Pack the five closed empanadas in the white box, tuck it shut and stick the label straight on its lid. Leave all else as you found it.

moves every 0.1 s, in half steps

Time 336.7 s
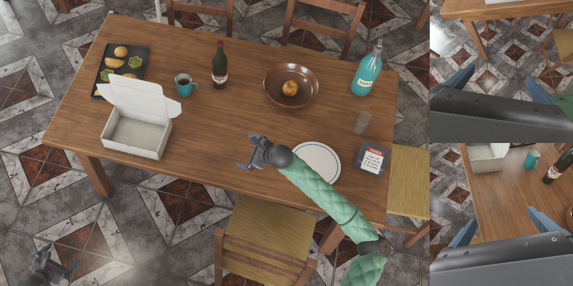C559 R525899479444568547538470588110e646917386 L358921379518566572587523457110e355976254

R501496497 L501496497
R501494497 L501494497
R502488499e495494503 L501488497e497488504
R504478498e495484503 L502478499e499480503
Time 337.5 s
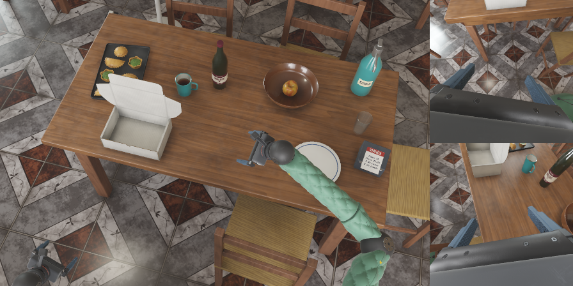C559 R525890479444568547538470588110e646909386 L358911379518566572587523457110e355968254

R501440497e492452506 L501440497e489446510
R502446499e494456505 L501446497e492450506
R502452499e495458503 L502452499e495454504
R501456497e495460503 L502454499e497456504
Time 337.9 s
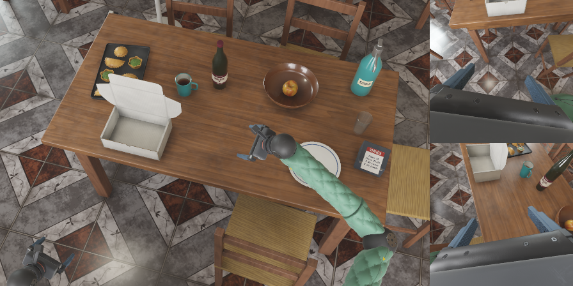C559 R525879479444568547538470588110e646899386 L358901379518566572587523457110e354958255

R503454496e495460503 L501452497e497454504
R503452496e495458503 L501452497e496452502
R501454497e495458503 L503454496e498454501
R501452497e495458503 L503452496e497454504
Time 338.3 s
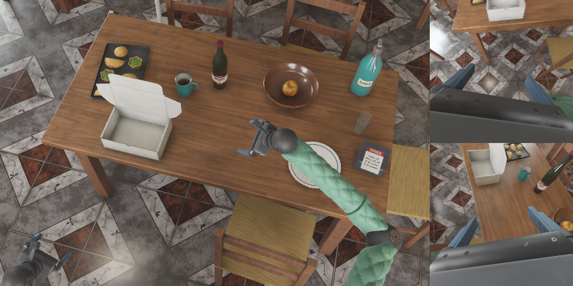C559 R525870479444568547538470588110e646890386 L358892379518566572587523457110e354949255

R502454499e495458503 L501452497e497454504
R504454498e495460503 L502454499e495454504
R504454498e495460503 L502454499e497454504
R503452496e495458503 L501452497e497454504
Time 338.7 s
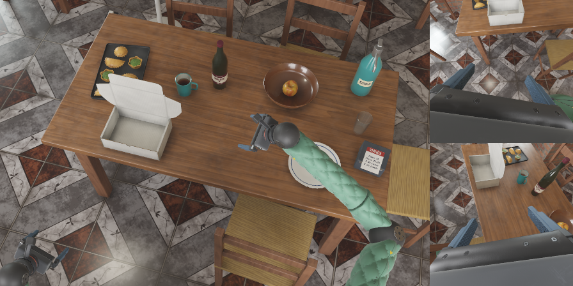C559 R525861479444568547538470588110e646881386 L358883379518566572587523457110e354940255

R501452497e495456503 L501450497e496452502
R501450497e493456503 L503450496e496450502
R501452497e493458503 L503452496e496452502
R503452496e495458503 L501452497e497454504
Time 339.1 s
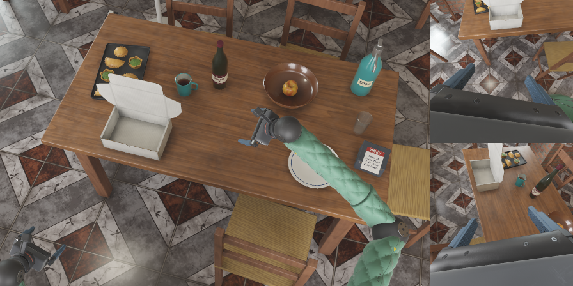C559 R525852479444568547538470588110e646872386 L358873379518566572587523457110e354931255

R503450496e495456503 L502450499e495452504
R503452496e495456503 L502452499e495452504
R501452497e493456503 L503452496e495452503
R501456497e493460503 L503454496e497456504
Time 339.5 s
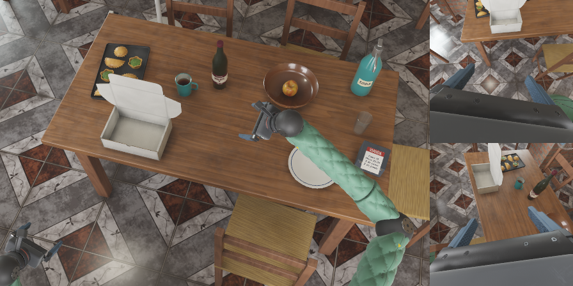C559 R525843479444568547538470588110e646862386 L358865379518567572587523457110e354921255

R501454497e493460503 L501454497e497454504
R504454498e495460503 L501454497e497454504
R504458498e495462503 L501458497e498456501
R503466496e496466500 L503464496e504460498
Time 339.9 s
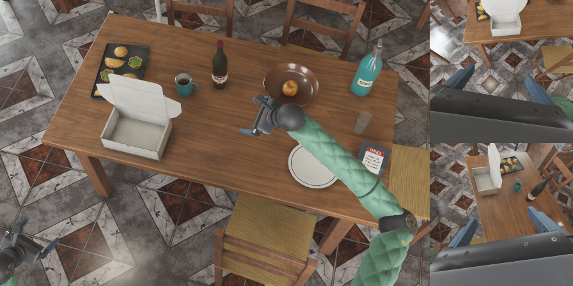C559 R525835479444568547538470588110e646854386 L358856379518566572587523457110e355913255

R501474497e495476503 L503474496e502470499
R503484496e495488503 L503486496e499484503
hold
L502494499
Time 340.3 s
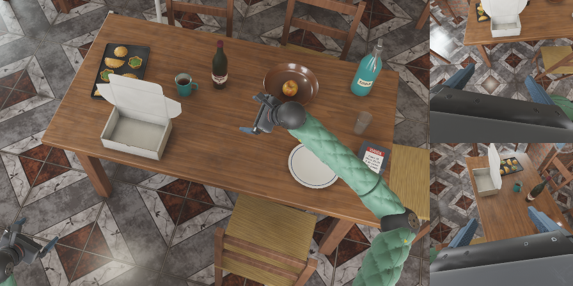C559 R525832479444568547538470588110e646850385 L358854379518567572587523457110e356909254

hold
hold
hold
R523534460499500498500 L537500545500512496500
R544572424496498497500 L572502592501526488500
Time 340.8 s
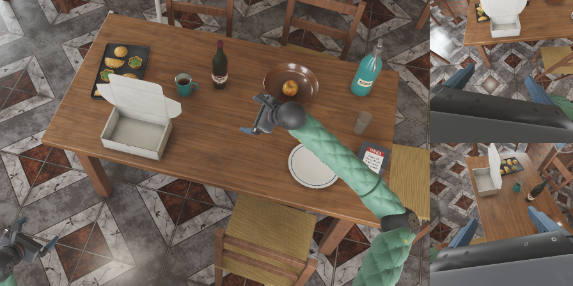C559 R526834476445569547538470588110e648851384 L360854382521566572586522455110e354909256

R556596403495498498500 L594504619500534487500
R548594400495498503500 L595502617500534487500
R537590396492498506500 L594498610501532488500
R529588389491498509500 L598494604502534490500
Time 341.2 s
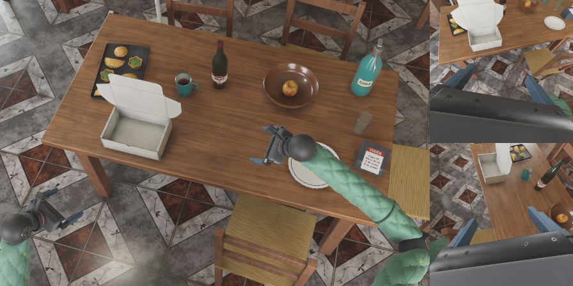C559 R536854457444570544537474589110e663863367 L379855407543564564575514435110e344901275

R522580383490498511500 L604490599501534493500
R519572381489498514500 L605486592499534494500
R516558389487498515500 L600484581498532496500
R513548397487500515500 L592482569499530498500
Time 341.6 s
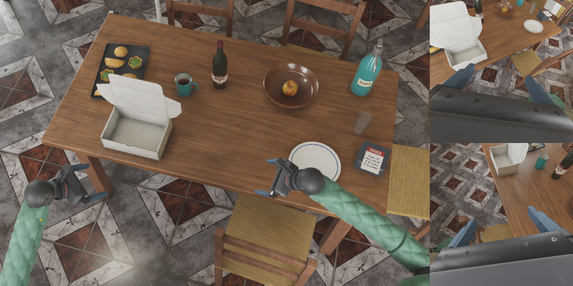C559 R540869433437568538538484591110e675872348 L400854427560562551558510419110e334886297

R506536411489500514500 L582484556499524498500
R504528419491500513500 L571486546499522498500e477428577
R502516435493500512500 L558488534500518500500e479426563
R503512441492500511500 L552488531500516500500e487440561
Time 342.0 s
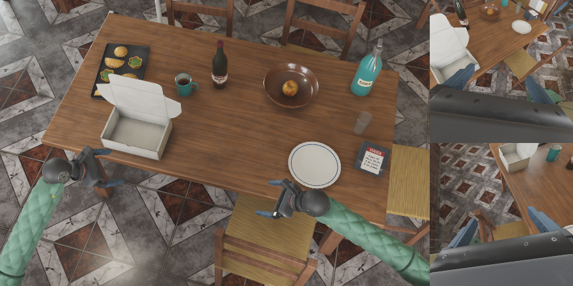C559 R540876418431564534540494591110e681875335 L414852437567562540544509411110e329871311

R501512442492500511500e520502462 L552488531500516500500e503466572
R503510454494500510500 L552488531498516501500e524506584
R502504477 L554488530496518502500e549546599
L557490533496518502500e561556606
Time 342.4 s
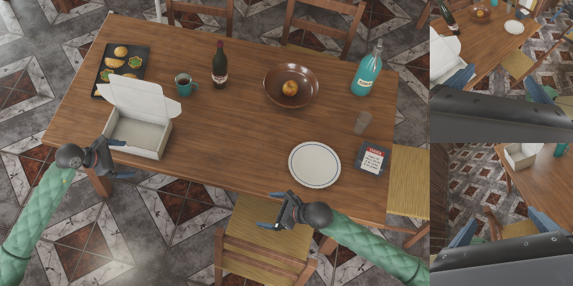C559 R541878409428561532540500592110e685875328 L425850443571564530533508406110e332871327

L556490535497518504500e559540601
R501496497 L556490535497520504500e555520598
L554490543494522505500e563512610
L552492553490524507500
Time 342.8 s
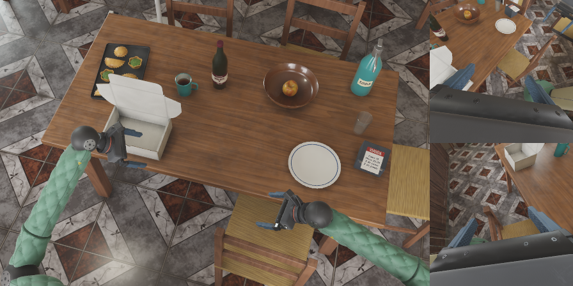C559 R540878409428561532540500592110e685875328 L436849452573566518519505402110e343875346

L551494556488524508500
L535494537
L511494510499504503500
L497494495
